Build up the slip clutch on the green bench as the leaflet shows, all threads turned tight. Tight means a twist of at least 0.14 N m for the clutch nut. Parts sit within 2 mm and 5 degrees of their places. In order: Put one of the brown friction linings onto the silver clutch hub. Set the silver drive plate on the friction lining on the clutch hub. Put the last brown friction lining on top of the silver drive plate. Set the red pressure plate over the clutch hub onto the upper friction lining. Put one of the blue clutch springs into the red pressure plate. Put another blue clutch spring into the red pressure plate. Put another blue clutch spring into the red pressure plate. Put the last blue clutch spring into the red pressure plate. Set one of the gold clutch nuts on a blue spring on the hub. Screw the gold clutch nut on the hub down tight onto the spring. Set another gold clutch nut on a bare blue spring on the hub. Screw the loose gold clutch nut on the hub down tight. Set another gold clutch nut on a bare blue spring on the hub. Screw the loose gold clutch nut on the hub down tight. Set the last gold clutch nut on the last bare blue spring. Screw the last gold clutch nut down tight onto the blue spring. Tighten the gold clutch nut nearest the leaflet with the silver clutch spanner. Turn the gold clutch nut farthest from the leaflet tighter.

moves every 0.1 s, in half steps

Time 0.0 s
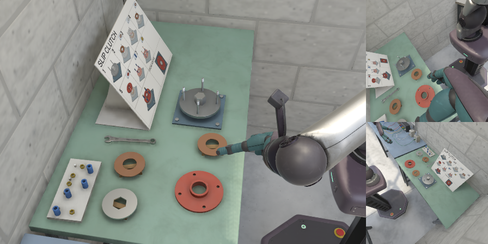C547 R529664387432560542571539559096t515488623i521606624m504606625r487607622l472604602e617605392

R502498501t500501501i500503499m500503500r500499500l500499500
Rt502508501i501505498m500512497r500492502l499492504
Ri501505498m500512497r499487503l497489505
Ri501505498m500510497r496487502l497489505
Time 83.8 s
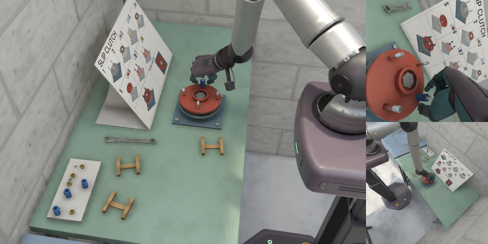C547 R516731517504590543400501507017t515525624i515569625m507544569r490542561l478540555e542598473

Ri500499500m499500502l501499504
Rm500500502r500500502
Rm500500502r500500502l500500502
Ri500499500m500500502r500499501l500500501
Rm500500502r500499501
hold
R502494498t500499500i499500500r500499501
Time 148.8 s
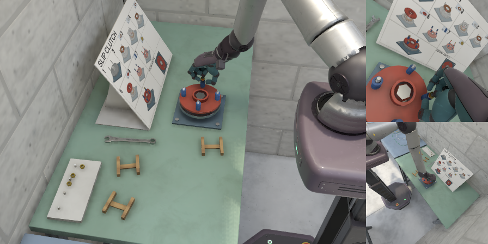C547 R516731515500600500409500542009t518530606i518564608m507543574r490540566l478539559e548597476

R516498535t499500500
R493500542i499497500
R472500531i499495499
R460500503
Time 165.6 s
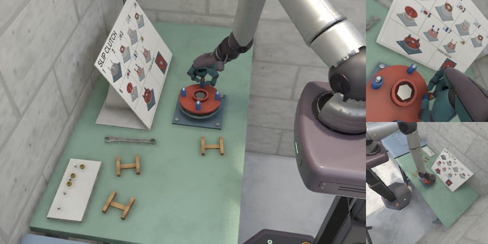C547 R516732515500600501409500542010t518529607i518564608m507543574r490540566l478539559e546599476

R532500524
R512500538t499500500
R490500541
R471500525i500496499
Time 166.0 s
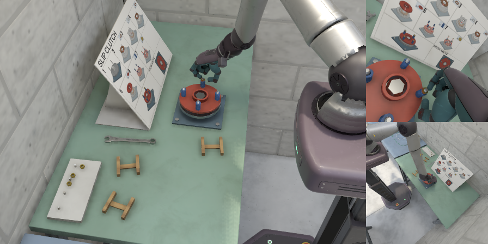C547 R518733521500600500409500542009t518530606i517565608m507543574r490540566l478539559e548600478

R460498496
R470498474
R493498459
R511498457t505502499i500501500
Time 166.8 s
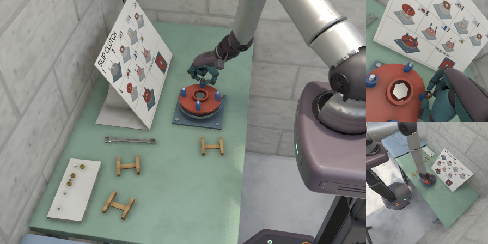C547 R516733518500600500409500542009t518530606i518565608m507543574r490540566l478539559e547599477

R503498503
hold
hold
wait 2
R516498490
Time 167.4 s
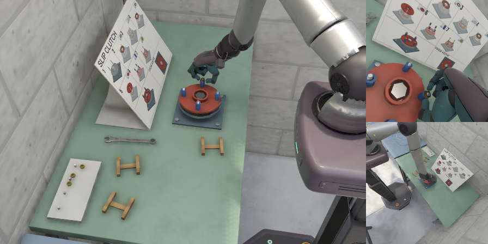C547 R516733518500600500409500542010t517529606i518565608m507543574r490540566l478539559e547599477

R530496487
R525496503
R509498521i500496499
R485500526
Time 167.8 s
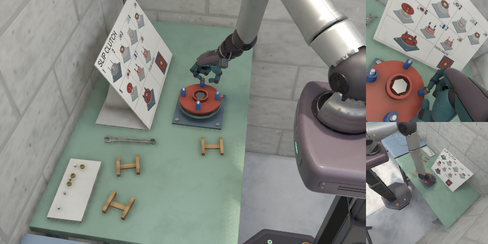C547 R519732519500600500409500542011t517529606i517568609m507543574r490540566l478539559e549599477

R463500518i501494498
R458498495i500499499
R470498474
R495498460t502502500
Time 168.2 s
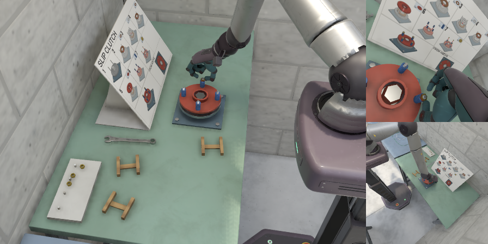C547 R515732520501600501409500543011t513528607i518564607m507543574r490540566l478539559e547600477

R515498456t505502499
R532498470t506502498
R544498497t502501499
R532500524t499500500
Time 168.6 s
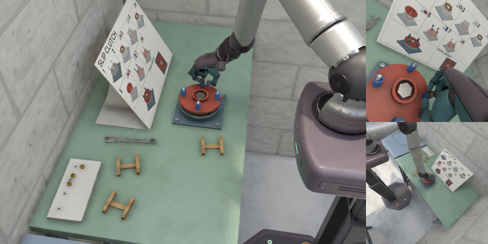C547 R517732515500600500409500542009t519530606i518565607m507543574r490540566l478539559e547598476

R513500540i500499500
R491500545
R476498540
R470498511i498501501
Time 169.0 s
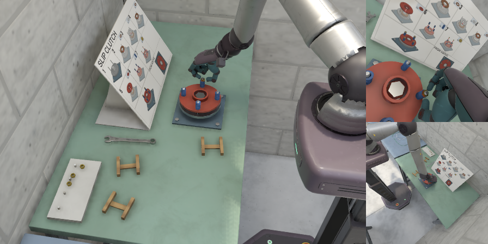C547 R517732520500600501409500542009t517530606i518564607m507543574r490540566l478539559e548600477

R470500476i499500501
R493498459t501500500
R513500454t504501500
R532500470t506501499
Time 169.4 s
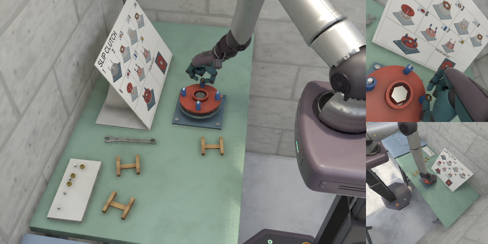C547 R515732517500600500409500542010t516529607i517564608m507543574r490540566l478539559e546599476

R545500499t502501499i500500499
R532498524
R515498540t499500500
R493500542e511512512
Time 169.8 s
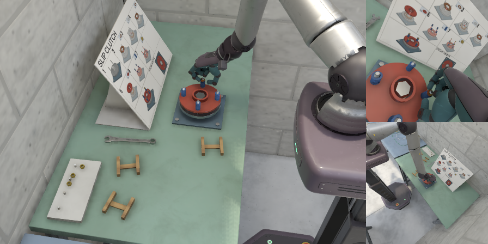C547 R518732518500600501409500542010t518530606i517568609m507543574r490540566l478539559e548599477

R469500525i500496499
R458498497
R469498472
R493498459i500501500
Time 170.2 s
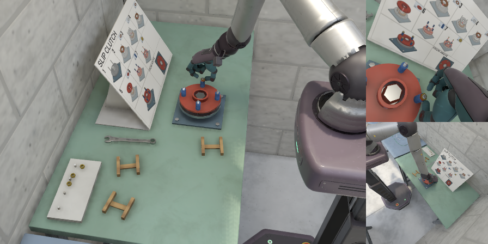C547 R515733521501600500410500543011t515527607i518564608m507543574r490540566l478539559e548600477

R513498454t505503499
R533498474
R547500498
R534500523t499500500i500499500
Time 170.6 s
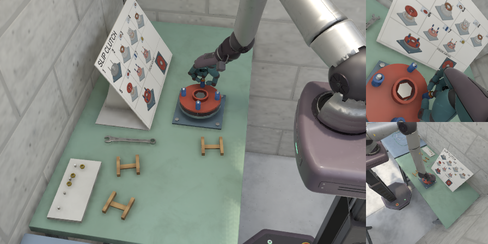C547 R517733515500600501409500542009t518530606i518565608m507543574r490540566l478539559e548599477

R512500536
R490500539
R468500523i500495499
R458498497
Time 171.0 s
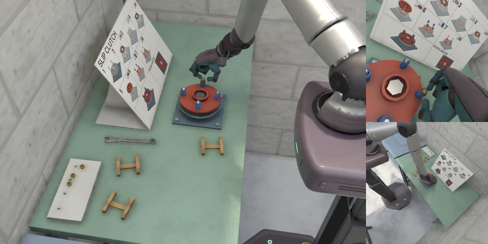C547 R517733521500600500409500542009t517530606i518564608m507543574r490540566l478539559e549600478

R468498474i500500499
R493498459t502501499i500501500
R511498457t505502498
R518498480t506502498
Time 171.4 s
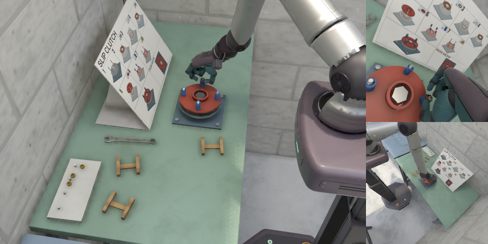C547 R514733516500600500409500542010t517529606i518564607m507543574r490540566l478539559e547599476

R519498510t501501500
R510498518
hold
R502498502
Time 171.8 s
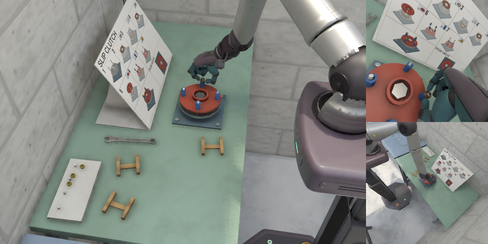C547 R516733518500600500409500542009t518530606i518564608m507543574r490540566l478539559e548599477

hold
hold
R489484486t500499500
R471470471503500503500
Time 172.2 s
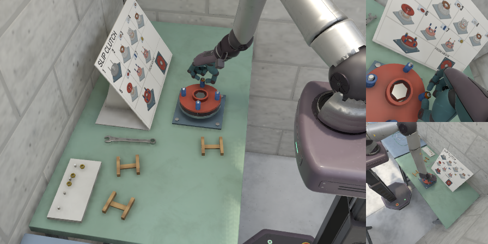C547 R515732517500600500409500542009t518529606i518564608m507543574r490540566l478539559e548599477

R443466443512496516500
R422470421522492526500
R406478406529490531500
R399480401531490532500
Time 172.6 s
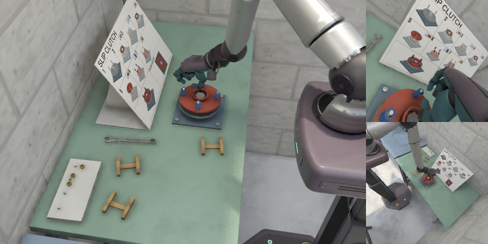C547 R501727505486598512409482537010t518529606i518565608m507543574r490540566l478539559e540596470

R396486398529490531500
R394490398524492528500
R392496398514490519500
R390504399504490511500
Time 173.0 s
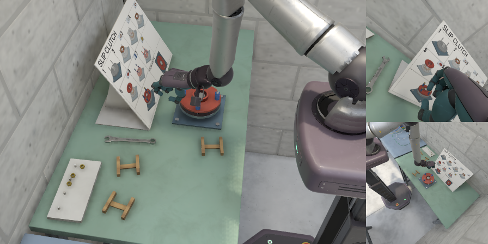C547 R484725490472593523411466529010t518529606i518565608m507543574r490540566l478539559e527600460

R388508399497488507500
R388512399493488506500
R389514401493488506500
R389514401493488504500
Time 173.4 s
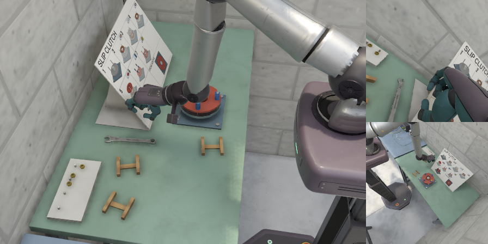C547 R462728471466593518410463523010t518529606i518565608m507543574r490540566l478539559e519603451

R389516401494490501500
R389518401493490497500
R389526401491490488500
R387532404489490476500
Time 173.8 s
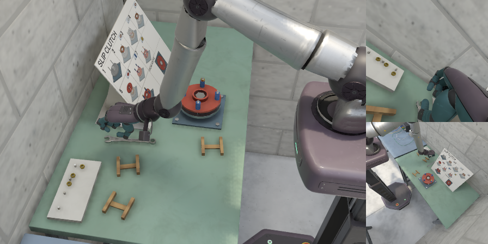C547 R445731456468594512408466520010t518529606i518565608m507543574r490540566l478539559e512608441

R388538406489490468500
R388538407488490464500
R396538414490490461500
R407536422490492463500
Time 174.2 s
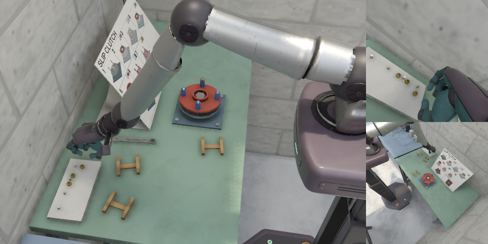C547 R424739438490599503402490515010t518529606i518565608m507543574r490540566l478539559e506615430

R429538437492494473500
R449536454495496485500
R472526473
R487512488500500498500
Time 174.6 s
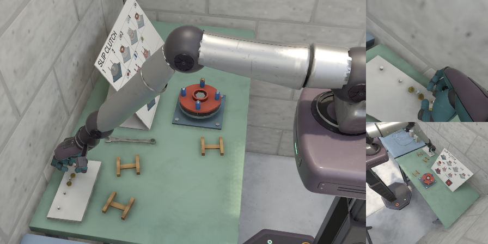C547 R416745430500600500401500513010t518529606i518565608m507543574r490540566l478539559e502627422

R498502498
hold
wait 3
R505498503
R505498505
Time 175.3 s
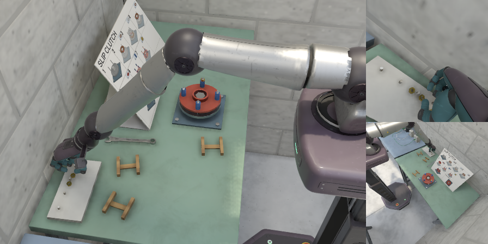C547 R415745430500600500401500514010t518529606i518565608m507543574r490540566l478539559e502628421

hold
hold
hold
R500514500500504500500
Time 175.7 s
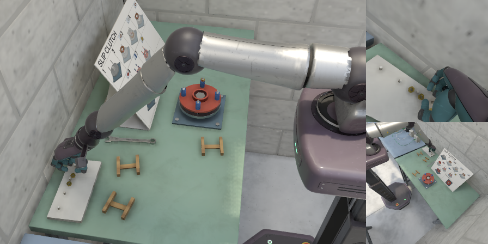C547 R416745431500600500401500514010t518529606i518565608m507543574r490540566l478539559e502628422

R500528500500506500500
R502536498
R500530500
R502520502
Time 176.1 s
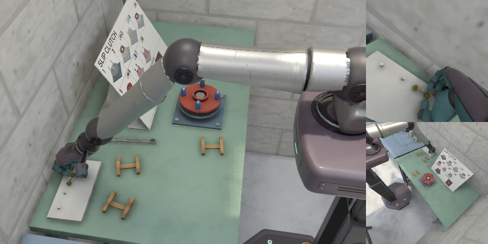C547 R415751430500600501401500516010t518529606i518565608m507543574r490540566l478539559e502633420

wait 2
Ri500501501
hold
Rt499500500i499502501
Rt499505500i500496501
R504504499
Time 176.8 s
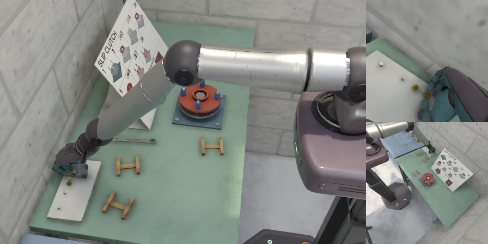C547 R415751430500600501401500516009t517529606i518564607m507543574r490540566l478539559e502634420

R504506501t500504500
Rt501502500i501495500
Rt500502500
Rt500498500i500496500
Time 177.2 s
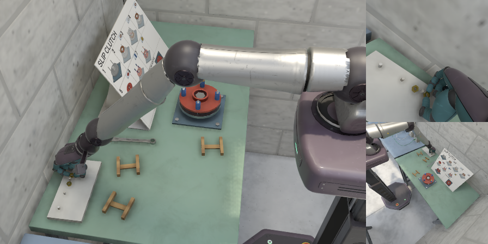C547 R415751431499600501401499516002t517534606i519559607m507543574r490540566l478539559e502634420

Rt500499499i500499500r500500499
R508508498t501500499m500500497r500500497l501501498
Rt501503499i500499500
Rm500500497r500500497l501500497
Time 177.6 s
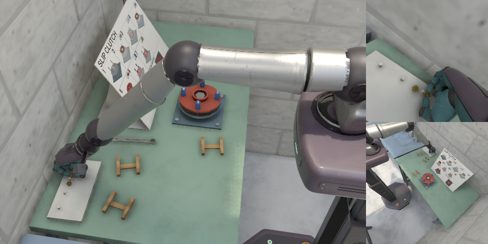C547 R415751431499600501401499516003t518533606i519559607m507543573r490540565l479539558e502634420

Rt500502500m500500497r500501497l500500498
Rl500500498
Ri500498500m500501498
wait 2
R504498501500500500500
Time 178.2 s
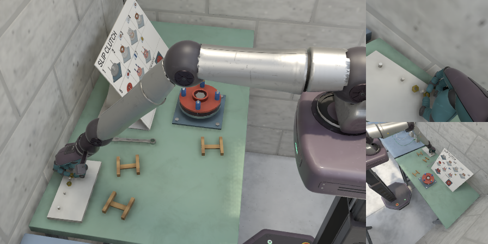C547 R415751431499600501401499516002t518534606i518559607m507544569r490541561l479540555e502634420

R506496501
R511478502
R518456508
R542438526503504512500
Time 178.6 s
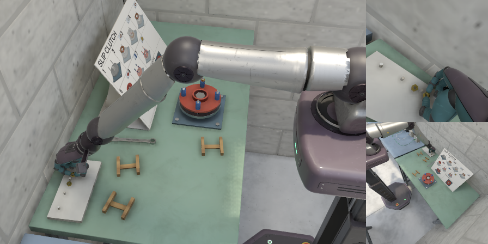C547 R416749431499600501401499516002t518534606i518559607m507544569r490541561l479540555e502630420

R575434545505506522500
R603442560509508531500
R619450567510508535500
R624460572510508535500
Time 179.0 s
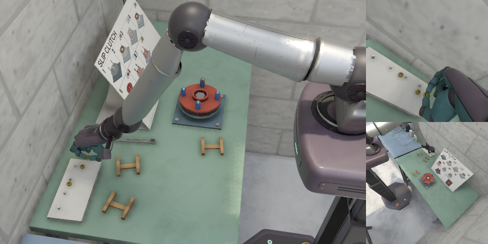C547 R427739438487599504403486520002t518534606i518559607m507544569r490541561l479540555e505614426

R626464573510508535500
R626468571508508529500
R626470571509508523500
R624474572506508511500
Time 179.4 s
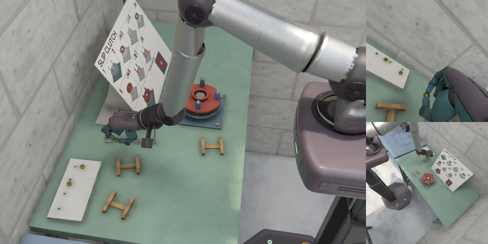C547 R450732452467594512409465523002t518534606i518559607m507544569r490541561l479540555e510608437

R622478574507510503500
R621480576506510499500
R622482574505510497500
R620482574505510497500
